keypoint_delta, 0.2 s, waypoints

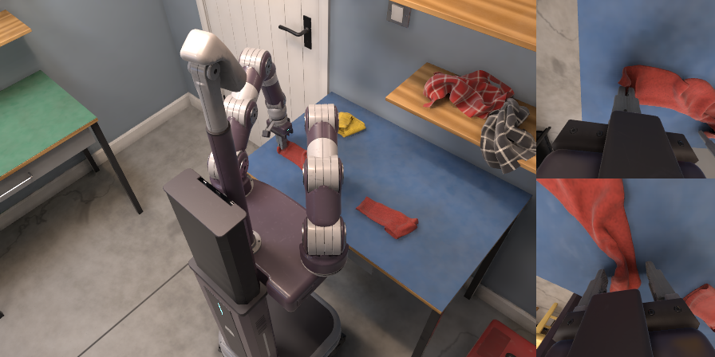R 77 1285 1043, 0 100 0, 100 0 8, 70. L -60 1281 1260, 4 100 -3, 73 -5 -68, 4. Base. Camera 2066, -7 76 65, 100 9 0

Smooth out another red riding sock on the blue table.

R500502500 L500500500497500503504500497 B500500500
